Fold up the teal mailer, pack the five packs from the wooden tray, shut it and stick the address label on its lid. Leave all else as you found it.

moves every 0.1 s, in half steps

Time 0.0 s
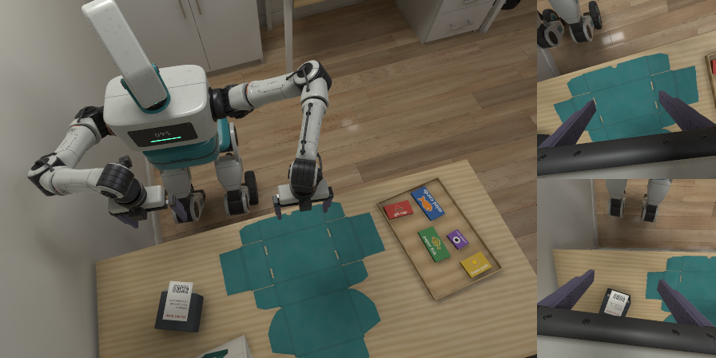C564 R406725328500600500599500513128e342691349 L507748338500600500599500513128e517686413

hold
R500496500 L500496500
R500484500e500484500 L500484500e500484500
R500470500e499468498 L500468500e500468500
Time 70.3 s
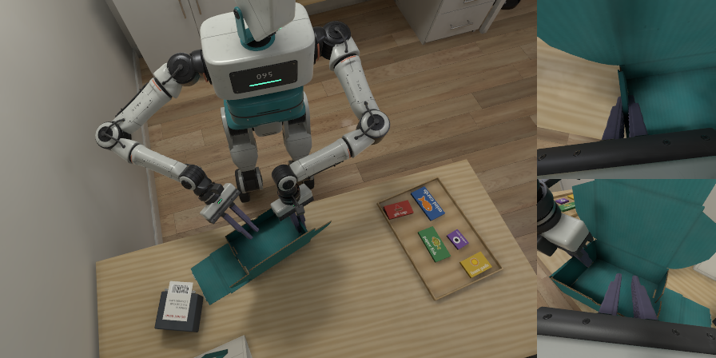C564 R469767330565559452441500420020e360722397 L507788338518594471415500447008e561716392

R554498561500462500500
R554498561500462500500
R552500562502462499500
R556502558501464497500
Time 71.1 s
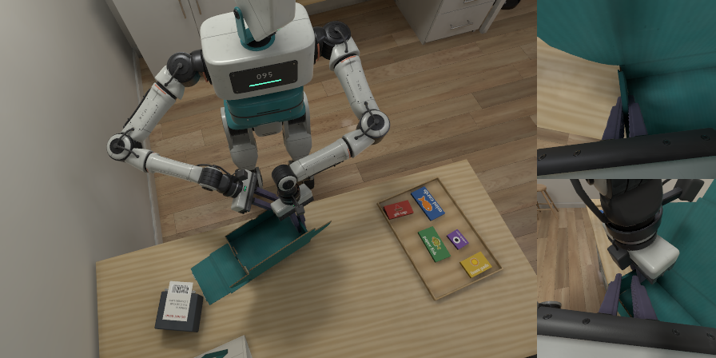C564 R494770352580559486483500401020e370726388 L507788338518594471415500447008e561716392

R518544498
R504542499
R500542500
hold
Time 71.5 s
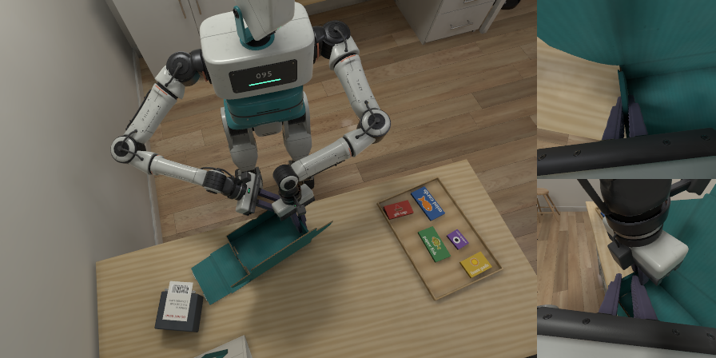C564 R496772352582556486484500401020e372727387 L507788338518594471415499447008e562716392

hold
R500542500 L492504501502498499510
L492504501502498499505
R502544499
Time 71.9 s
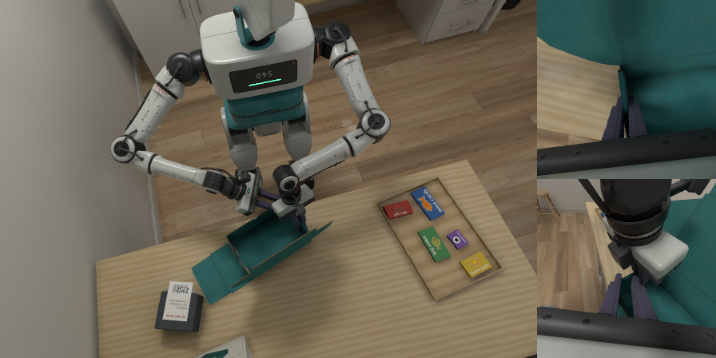C564 R496772351582556486483500401020e371727387 L507788338518594471415500447008e562717392

hold
R497542497
L497502497500500500500
R497544499
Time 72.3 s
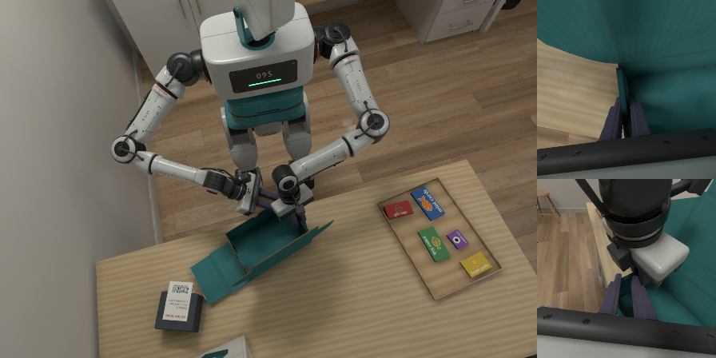C564 R497772352582555486484500401020e372727387 L507788338518594471415500447014e561717392

R499548498
hold
R497548497
hold
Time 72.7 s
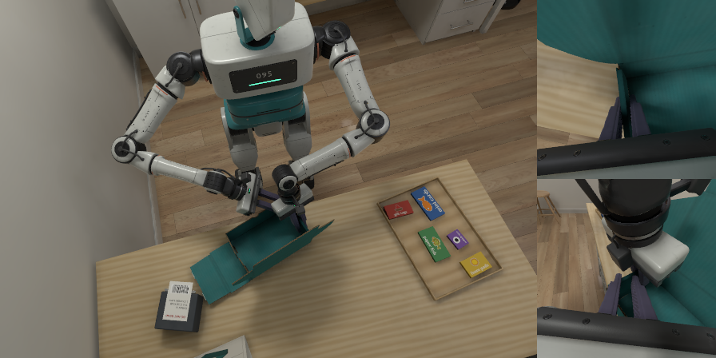C564 R497772352582555487484500401020e372728387 L507788338518594471415500447014e561717392

hold
hold
hold
hold
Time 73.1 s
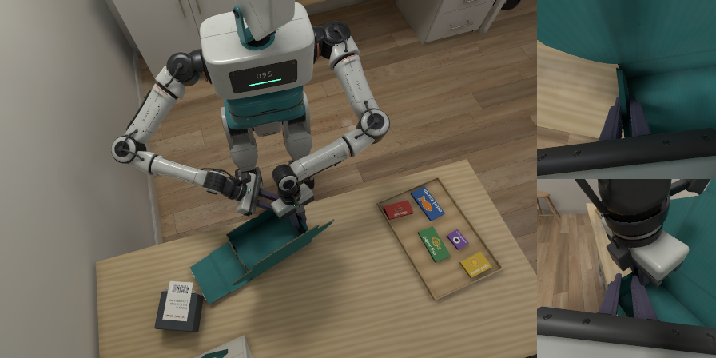C564 R497772352583555487484501401020e372728387 L507788338518594471415500447014e561717392

hold
hold
hold
R497516497500502511529 L494502496500500500486
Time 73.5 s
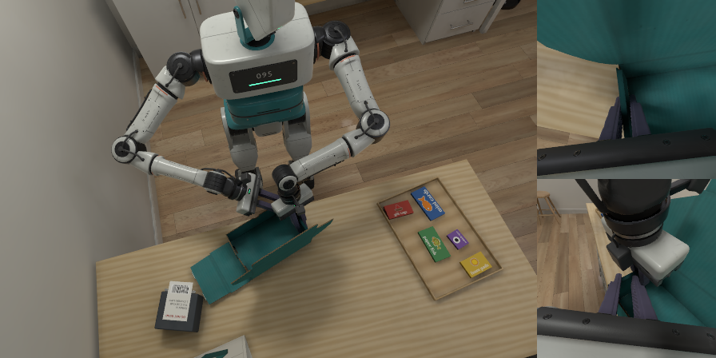C564 R497772352582555487484501401020e372728387 L507788338518594471415500447014e561717392

R492488495500502513500 L499502496500502500500
R471468485502506516500 L516500496500508500500
R445454471503514520500 L531498497500516500500
R429460462508520523500 L542500499500520500500
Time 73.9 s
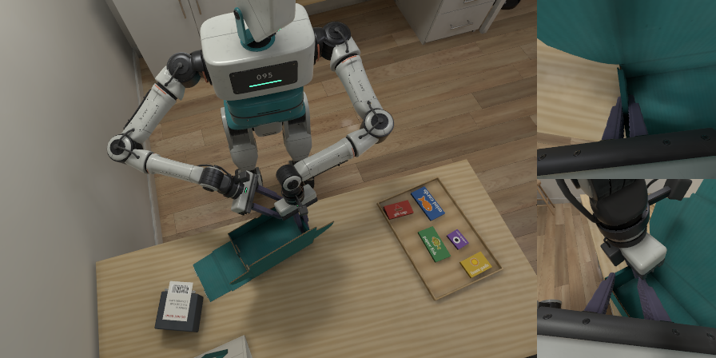C564 R490767348575564484478501402049e370722387 L510788338516594470412500452009e565716393

R428476467514522520500 L544500499500522500500
R445490478520524514500 L535500498500518500500
R467498491525526506500 L525500499500512500500
R478502497525528499500 L519500499500510500500
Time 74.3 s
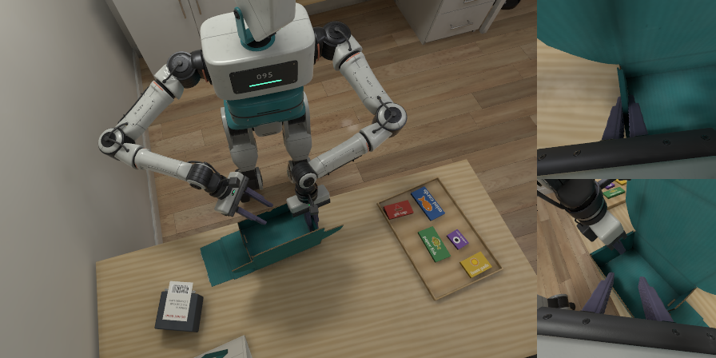C564 R479763343565574482461512409049e367717387 L518788338512594468407500464009e574715397

R481502501525526499500e494488502 L516500498500510500500
R484502502527526499500 L516500498500508500500
R483502500527526499500 L516500498500508500500
R483502500525526499500 L517500500500510500500
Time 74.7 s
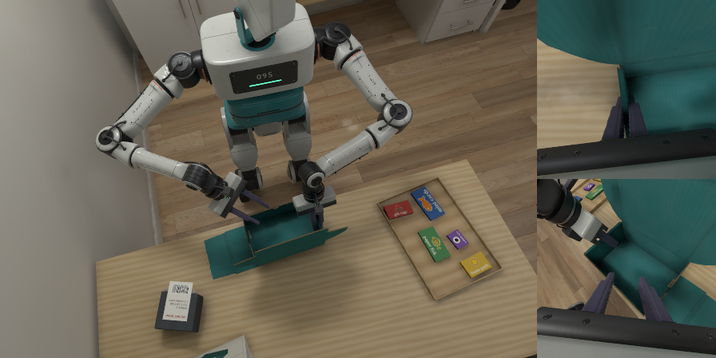C564 R475764343562577484444529423049e366715388 L522788337510594467404500471009e578715399

R483502500525526499500 L517500500500510500500
R483502500526526497500 L517502500500508500500
R481502501526526497500 L516502498500508500500
R482502502525526499500 L515500499500508500500
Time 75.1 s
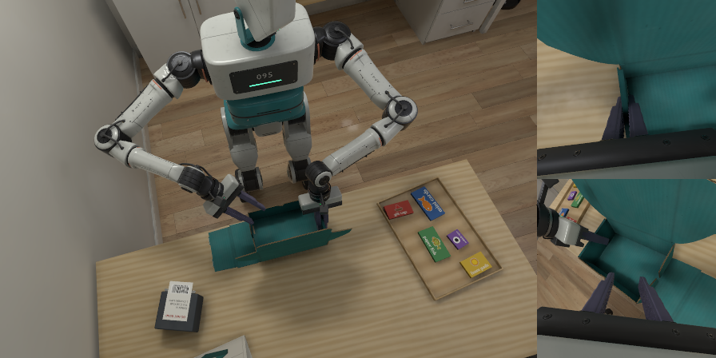C564 R471764343561578487432542440049e365714389 L525788337508594467403500477009e582714402

R484502502525526499500 L517500500500508500500
R483502500525526499500 L517500500500510500500
R483502500527526499500 L517500500500510500500
R483500500527526499500 L517500500500510500500
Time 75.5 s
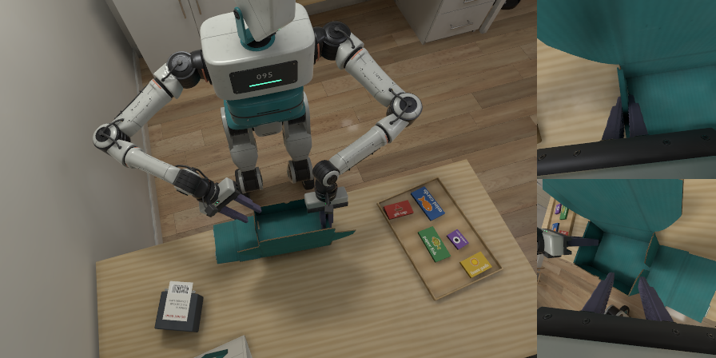C564 R467764344559580491422553467049e364714390 L529788337505594466401500485009e585714404

R481500501526526497500 L516500498500508500500
R481502501525526497500 L516500498500508500500e514490510
R477508500525524499500 L516500498500510500500
R456526495521516499500 L515500499500508500500
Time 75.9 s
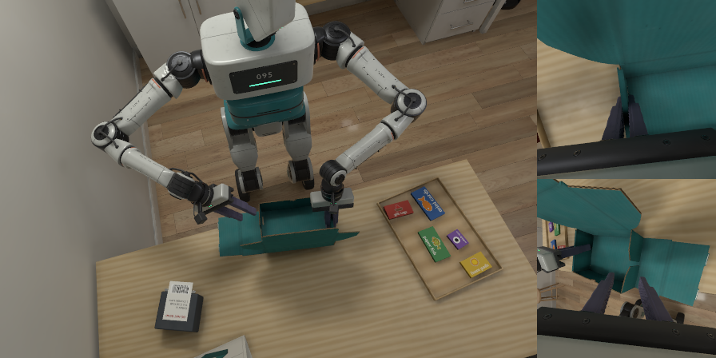C564 R463765344559581496419558494049e363713391 L532788337503594466400500492009e588712406

R435546490515506499500 L511500500500506500500
R423560488508498497500 L504500501
R419564487503492497500
R414558487499490498500 L500500500501500502500
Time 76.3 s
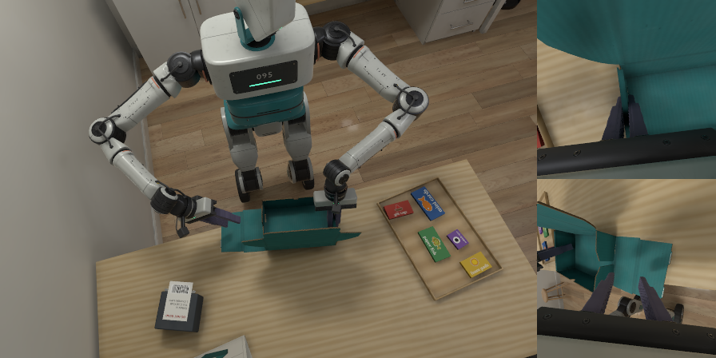C564 R447776341560580501420560499049e358716397 L534788337502594466400500495009e590712408

R408546487500492500500 L502500499499500504500
R405524492499496498500 L502500499500500511500
R412504494 L503498501499500515500
R444498497500500500500
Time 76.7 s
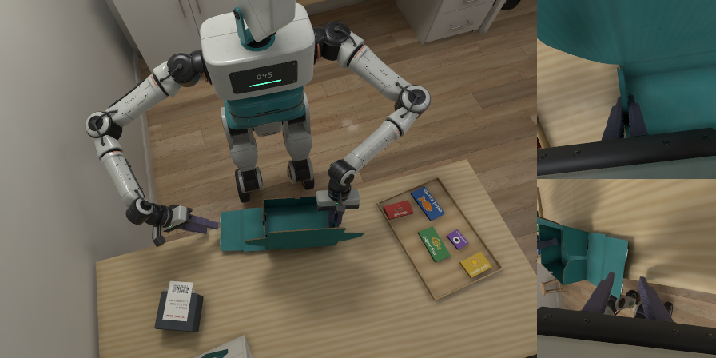C564 R429782339561579503421561496049e354715403 L534788337497594466400495495009e592713410

hold
hold
hold
hold
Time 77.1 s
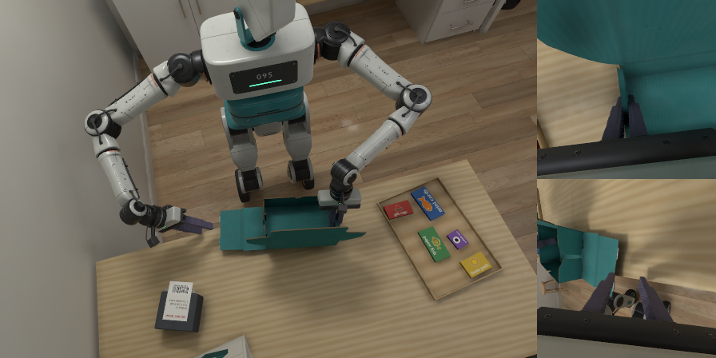C564 R425782339561579503421561496049e353715404 L534788337495594466400493495009e593713411

hold
R506502500 L502498499500500517500
R517504500 L506496500498500530500
R550500503501500496500 L508496499497500527500
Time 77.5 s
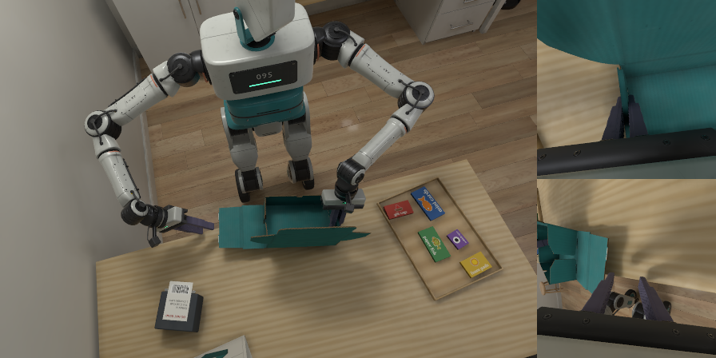C564 R425782338561579503421561496049e354715403 L535788337488593465401485495009e596714415

R580494505502500493500e517508477
R582480502501500491500e516502475 L496502501501500491500
R570466498498500490500 L494504500502500476500
R566460495500500489500 L489502500502500470500
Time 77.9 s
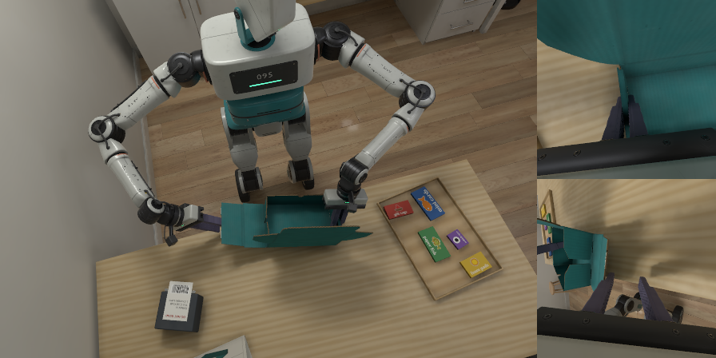C564 R443778339566575504425566496049e357716399 L535788337488593465401485495009e595714414

R569460492500500489500 L491500499502500470500
R583470489497500492500 L494502500501500480500
R597480486494500496500
R603498486490500497500
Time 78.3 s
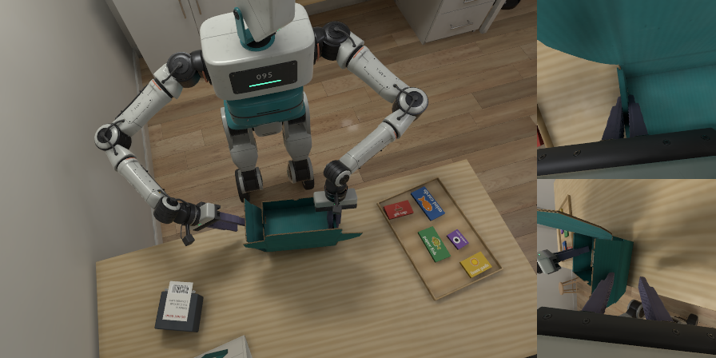C564 R457772337570571503429570495049e364718391 L534788337502594466400500493009e589713408

R599514485487502500500
R578522491483504511500
R555520493478504521500 L496500501500502500500
R533516496478504527500 L492498503
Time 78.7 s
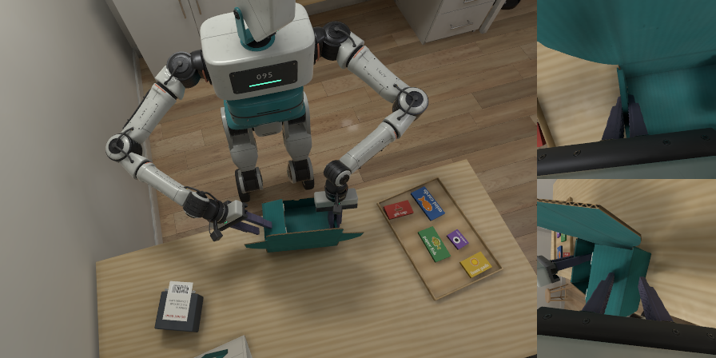C564 R477775335565576493424564487049e373719383 L535788337503594466400501493009e590713408

R515518501482506532500
R504516501483508534500
R500516500485508535500
R499520498487510535500
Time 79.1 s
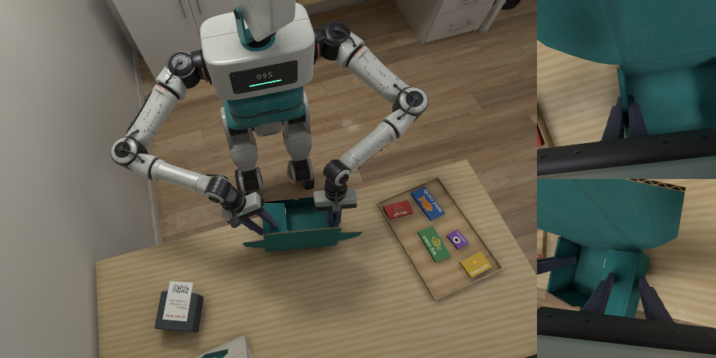C564 R480778335544587480411542484049e380715377 L534788337502594466400500494009e590713408

R501524497489510534500
R501526497490512536500e570488466
R499530496490512538500e577488467
R499536498492512537500e583496472
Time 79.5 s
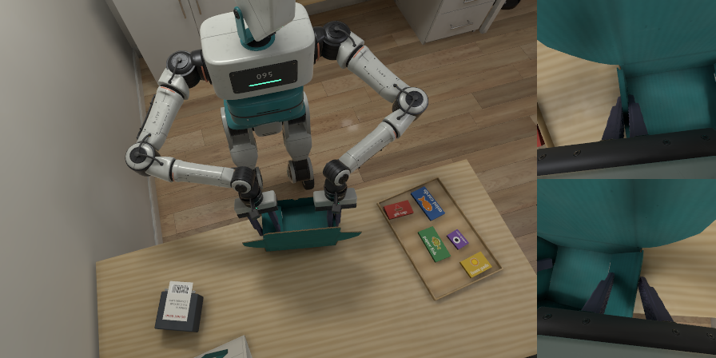C564 R480783334519593469402516489049e394713370 L534788337502594466400500494009e589712408

R499540498495512534500e577500478
R497526499497506520500e549502488 L500500500500502500500
R497510499498502507500
hold
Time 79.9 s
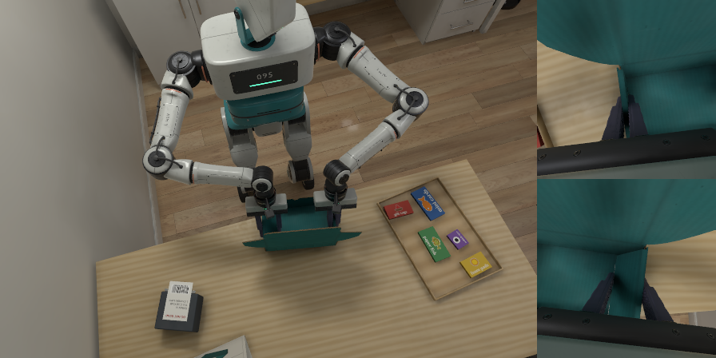C564 R480788334502594466400500494049e405713367 L534788337502594466400500494009e590713408

hold
R491502499500500500460
R482502498500500500460
R476500498501500502460
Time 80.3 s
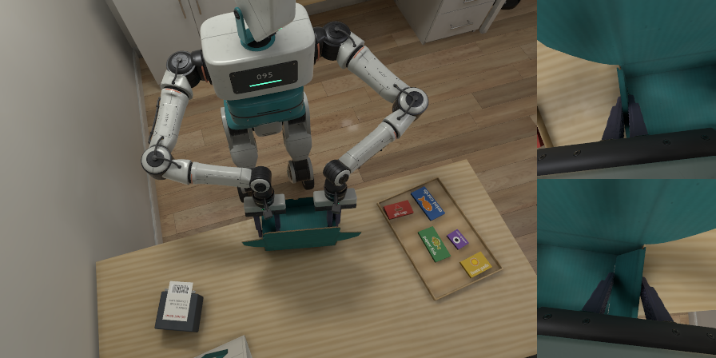C564 R479788334502594466400501495050e403713368 L534788337502594466400500495009e590713408

R478500499
R485498499500500500462
hold
hold
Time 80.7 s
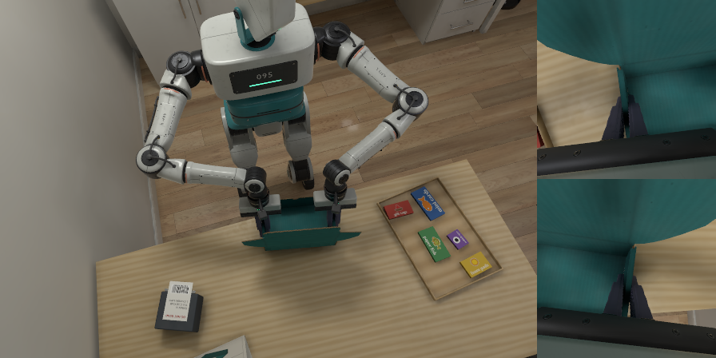C564 R475788334503594466400501495011e400713368 L534788337502594466400500495009e590713408

hold
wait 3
L500500500500500500511
R500502500
hold
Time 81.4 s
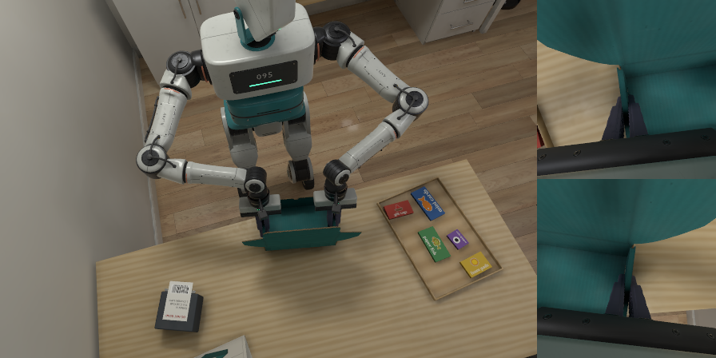C564 R475788334502594466400500495008e401713368 L534788337502594466400500495017e590713408

hold
R500502500500500500500
hold
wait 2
L500478506
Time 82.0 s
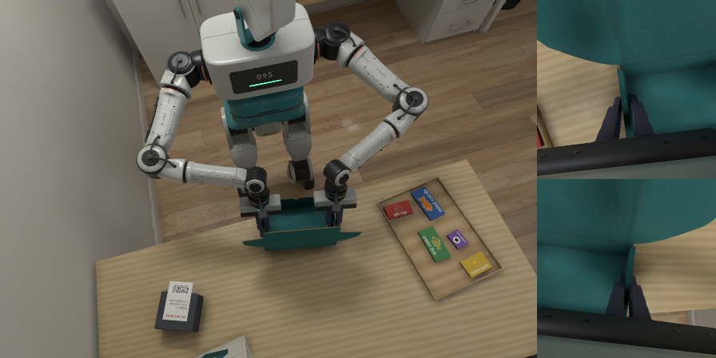C564 R475788334502594466400500495008e401713368 L534788337502594466400500495020e590713408

L499438522
L491416533498504501500e519458512
L478422534494510502500e517462513
L465446528491518505500e513480512
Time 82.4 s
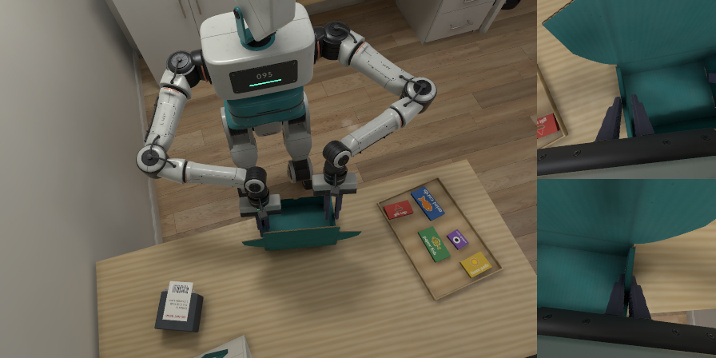C564 R475788334503594466400501494008e400713368 L531772344499593462400499500020e593706410

L449472519488526509500e510496511
L443490514486530507500
L443496512486532507500
L443496514484532510500
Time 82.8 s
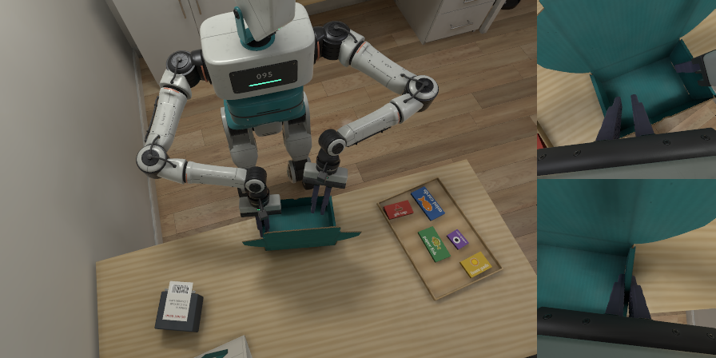C564 R475788334502594466400500494008e401713368 L519769347485588455403495523020e595706412

L443496514484532510500
L443496514484532508500
L445496512484532508500
L445496512484532510500
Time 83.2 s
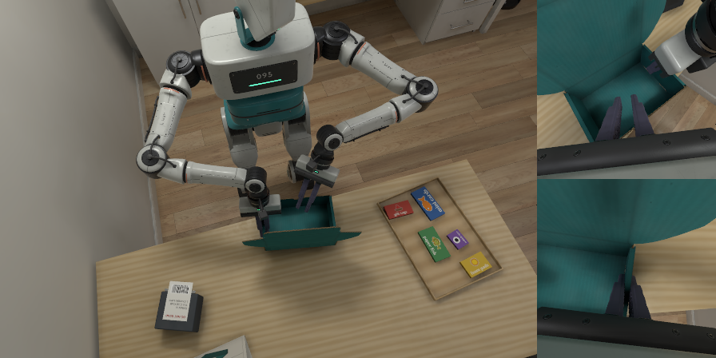C564 R475788334502594466400500495008e401713368 L506768350468580450412493546020e597709414

L445496512484532510500e505512507
L445496514484532510500e501508504
L445496514484532508500e501510502
L443496514484532508500e497512499
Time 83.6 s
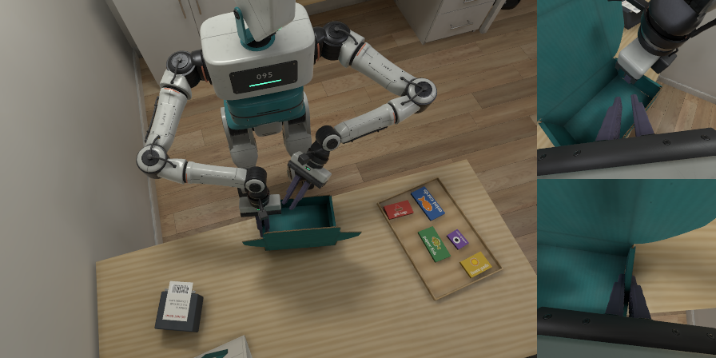C564 R475788334502594466400500495008e401713368 L494767353451572451426495567020e597712415

L441496513484532510500e497510497
L440498509484532510500
L435502503484530508500
L440514492489522506500
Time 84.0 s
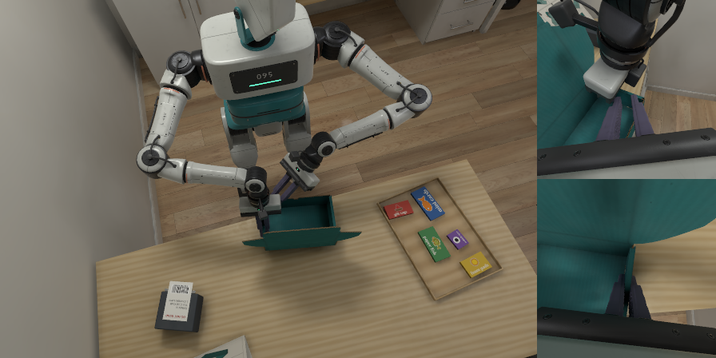C564 R475788334502594466400500495008e401713368 L481767354436563456443500582019e594715412

L450530480495510504500
L466542478
L485544488500500500500
L499542496
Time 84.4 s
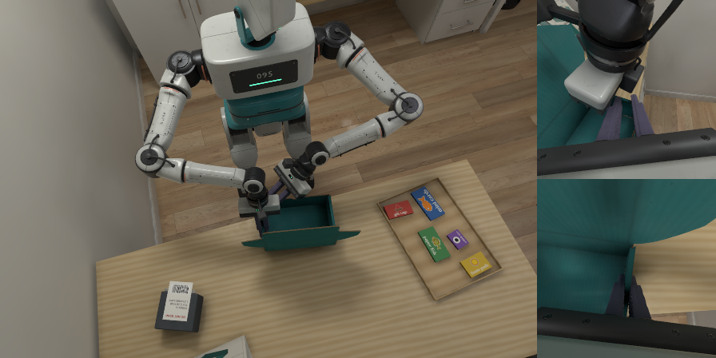C564 R475788333503594466400501494008e400713369 L475772351433560457446500584020e589720409

L501542496
hold
hold
R503502503501502502510 L502542495
R503502503501502502505 L502544495
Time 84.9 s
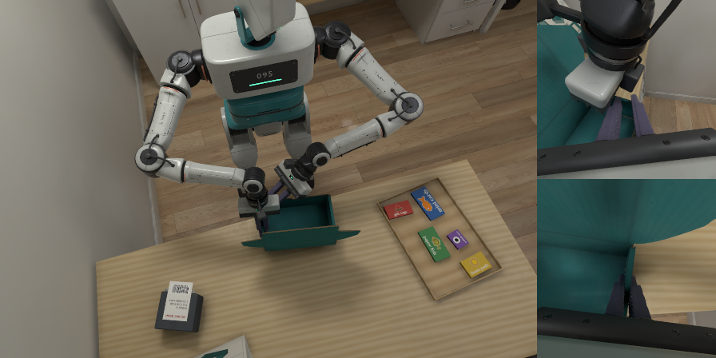C564 R475788333504594466400501493008e399713369 L475772351431558457446499584020e589720409

Le489510493
hold
hold
hold
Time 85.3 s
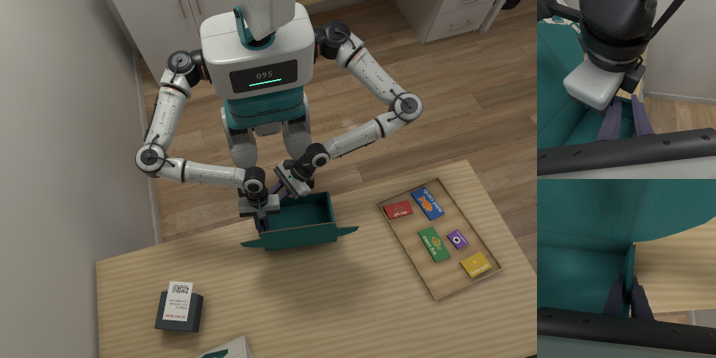C564 R475788334503594466400501494014e400713369 L474772351431558457446499584020e588720409

R504500499 L508542497
L508546497
hold
hold
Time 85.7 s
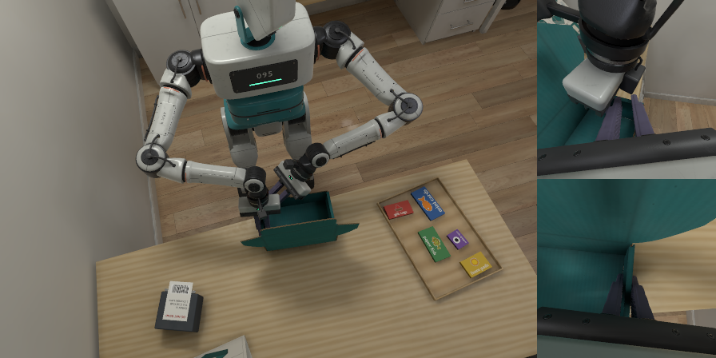C564 R475788334502594466400500494014e400713369 L474772351431558457446499584020e589721409

hold
R504500499501502502493 L508516497505498490540
R504500499501502502493 L512488498504498488540
R499502498500500500487 L531468497506498483540
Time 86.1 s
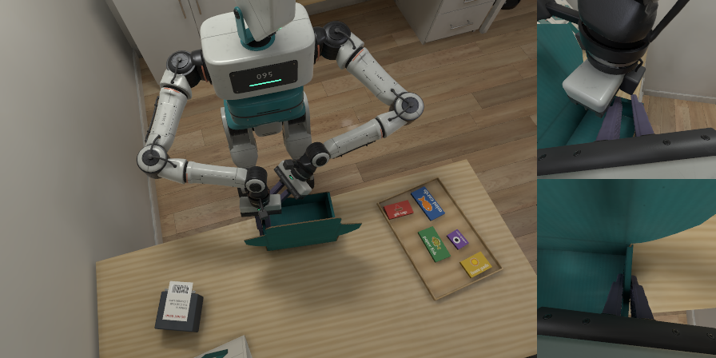C564 R476788334502594466400500495013e401713368 L475772351433561458446499584024e589719409

L556454501510496479540e519424499
R492510507 L593454492512494474535e530406512
L601464503517498470500e528414518
L605484513522498466500
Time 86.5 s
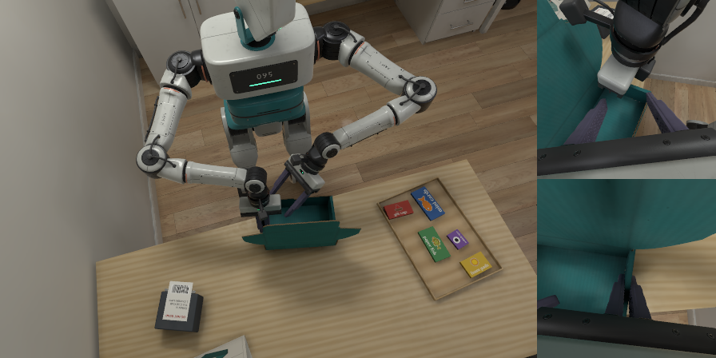C564 R476787334502594467400501495008e401713368 L491764352446575463443500582080e594703411

L604484511522496468500
L606484504519488476500
R497506499 L606486499515478482500
R497490499 L604488494511470490500e530478542
